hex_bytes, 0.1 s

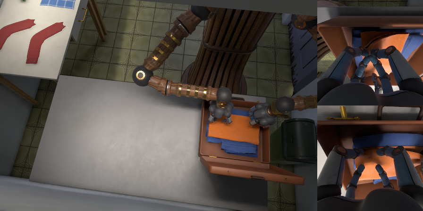R 334 1391 433, 15 99 -5, 60 -13 -79, 61, tips 0 -40 179, 40 0 179, 0 40 179, -40 0 179. L 524 1376 398, -17 99 3, 60 13 -79, 5, tips 0 14 175, 15 -2 175, -2 -10 174, -6 2 170. Base. Camera 1477, -2 94 34, 100 2 0

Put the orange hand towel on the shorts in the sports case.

7F480581B80E81C806B00800800800800800800800800800800800800800800800800800800FFF800800800800800800800800800800800800800800800
